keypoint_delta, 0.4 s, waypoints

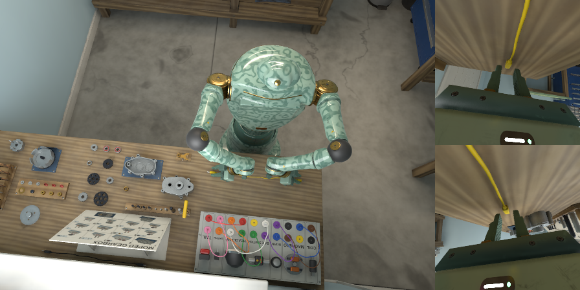R -9 1448 379, -70 71 6, -9 -1 -100, 26. L 410 1446 342, 69 72 -12, 19 -1 98, 26. Base. Camera 1477, 0 94 34, 100 -1 0

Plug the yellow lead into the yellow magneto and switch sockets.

R496516500499499501499499501 L504517500502497499501498499 B500500500
